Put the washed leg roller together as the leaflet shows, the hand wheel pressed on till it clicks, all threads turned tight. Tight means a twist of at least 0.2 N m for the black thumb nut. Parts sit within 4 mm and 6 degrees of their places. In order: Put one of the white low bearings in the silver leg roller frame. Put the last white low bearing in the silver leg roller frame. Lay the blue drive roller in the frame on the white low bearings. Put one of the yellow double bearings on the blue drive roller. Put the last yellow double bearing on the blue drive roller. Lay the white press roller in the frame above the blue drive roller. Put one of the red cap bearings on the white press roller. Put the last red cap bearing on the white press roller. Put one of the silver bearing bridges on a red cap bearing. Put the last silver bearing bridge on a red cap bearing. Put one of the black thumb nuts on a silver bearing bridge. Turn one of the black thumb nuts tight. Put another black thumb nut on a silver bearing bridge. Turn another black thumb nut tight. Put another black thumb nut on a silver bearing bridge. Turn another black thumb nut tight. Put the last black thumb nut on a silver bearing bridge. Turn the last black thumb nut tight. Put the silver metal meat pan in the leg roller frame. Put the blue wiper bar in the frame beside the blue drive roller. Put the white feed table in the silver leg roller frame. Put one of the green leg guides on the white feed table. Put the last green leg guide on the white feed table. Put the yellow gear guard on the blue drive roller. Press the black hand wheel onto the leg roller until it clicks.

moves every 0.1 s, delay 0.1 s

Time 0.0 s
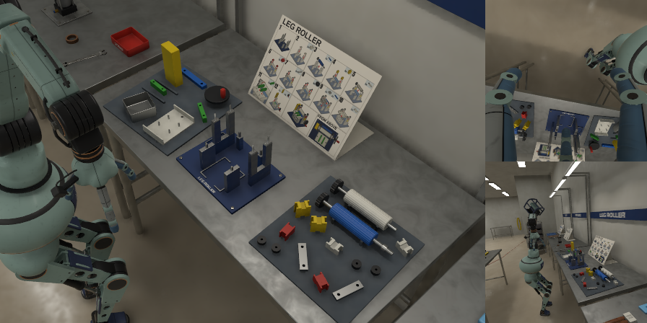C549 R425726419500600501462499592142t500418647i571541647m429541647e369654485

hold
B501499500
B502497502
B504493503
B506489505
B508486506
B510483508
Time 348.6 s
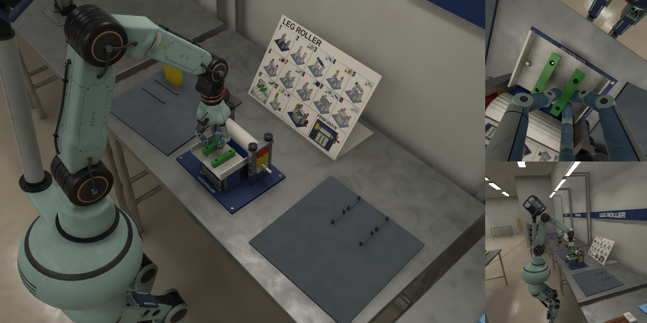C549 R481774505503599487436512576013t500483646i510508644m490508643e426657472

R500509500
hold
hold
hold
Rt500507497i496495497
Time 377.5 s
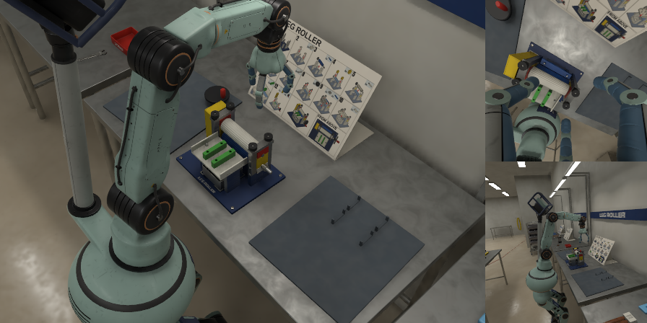C549 R520734514499600500564501423095t500445647i548528647m452528647e465656449

B509478500
B507482500
B505487500
B503492500
hold
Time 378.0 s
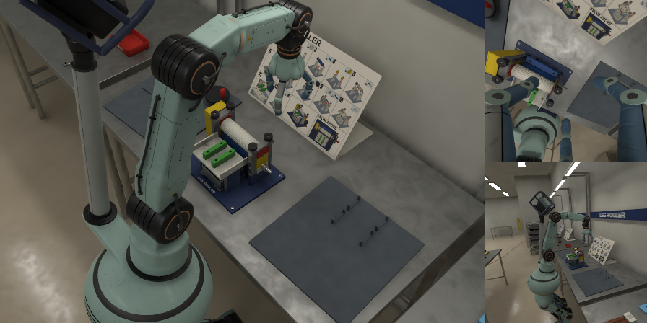C549 R530734509499600500564501423095t500445647i548528647m452528647e474656444

hold
hold
R496499506t500494500i505503500m495503500
R491499514
R482506527500499500500
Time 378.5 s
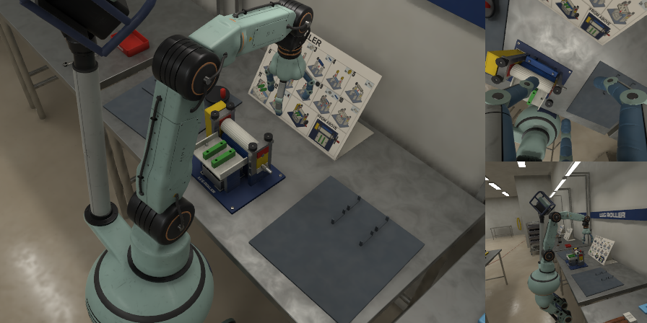C549 R529733511499600500564501423100t500442647i550529647m449529647e474656445

R473515539500498500500
R469520546500497500500
R467523549
R466525550501498500500
R466526550501498500500
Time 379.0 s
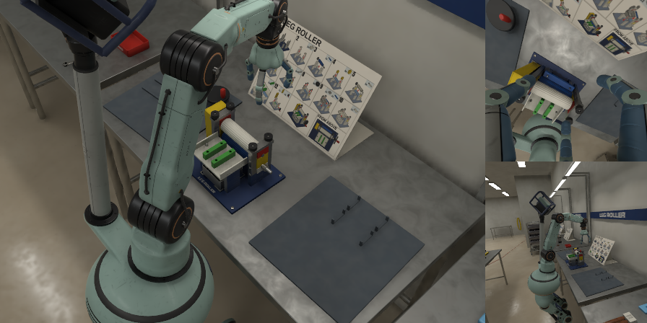C549 R514743533500600499567500426106t500439647i553530647m447530647e476661459

R466526548501498500500
R466528549501497500500
R467529548
R468530548501498501500
R468532547501498500500
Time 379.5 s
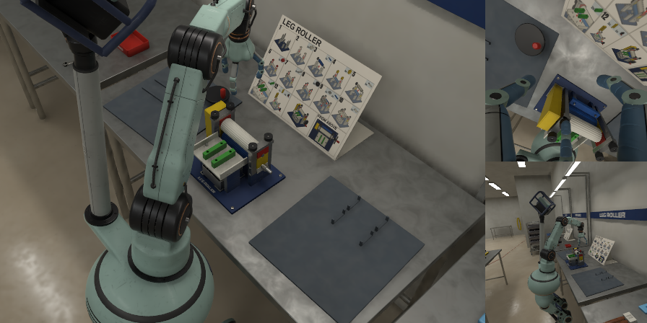C549 R495758560500600499570499429106t500439647i553530647m447530647e474674481

R469535546501498500500
R471538542501498500500
R476539536501498500500
R485534524
R493526512
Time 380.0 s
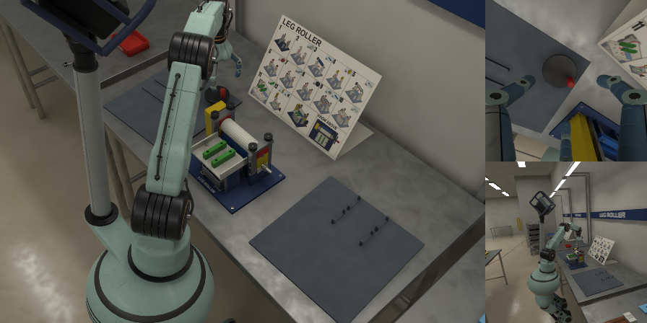C549 R480778582500600499573499431106t500439647i553530647m447530647e469693500

R498513504
hold
hold
R501500500
hold
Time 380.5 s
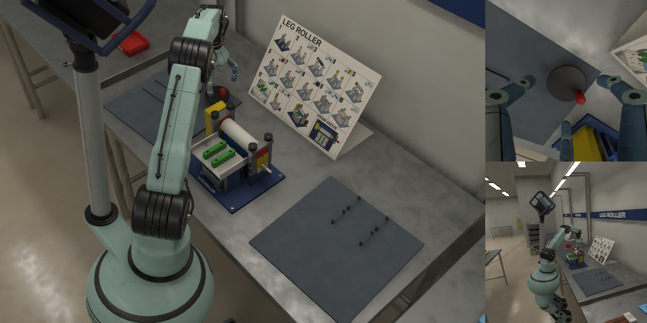C549 R479783584500600500573500431106t500439647i553530647m447530647e469695501

hold
hold
R501500500
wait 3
R500509499
R500519499
R500524500
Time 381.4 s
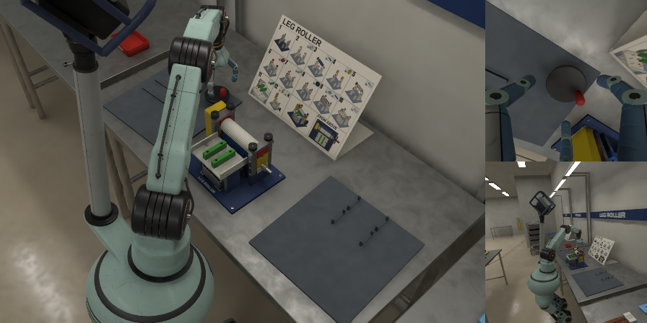C549 R479785584500600500573500431106t500439647i553530647m447530647e469696502

R500524500
R500519500
R500513500
R500507500
R500502500
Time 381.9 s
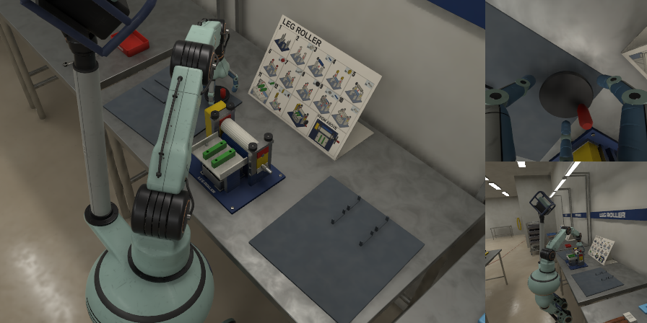C549 R479796584500600500573500431106t500439647i553530647m447530647e470699504

hold
Rt500507500i495497500m505497500
Rt500513500i490494500m510494500
Ri490494500m510494500
Ri490494500m510494500
Rt500491500i490494500m510494500
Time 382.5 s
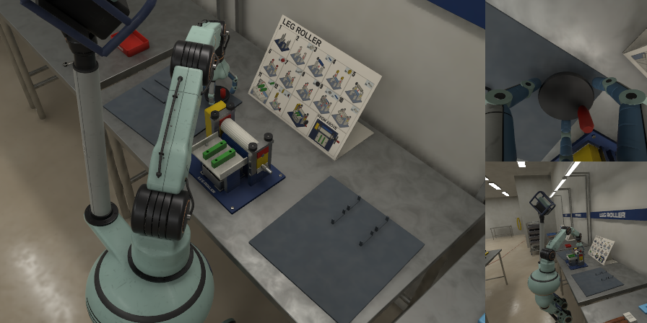C549 R479796584500600500573500431085t500450647i544525647m456525647e470699504

Rt500498499i493496499m506497499
Rt500511499i480489496m520489496
Rt500525496i467483489m533483489
Rt500525495i464481487m536481487
hold
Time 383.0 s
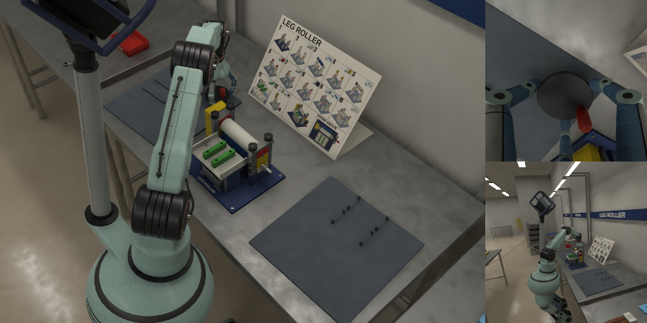C549 R479796584500600500573500431080t500450646i541523646m459523646e470699504

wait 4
R499499500
hold
hold
R499488500
R499476500
R500466498501500501500
R502460494501500502500
R507452483503500504500
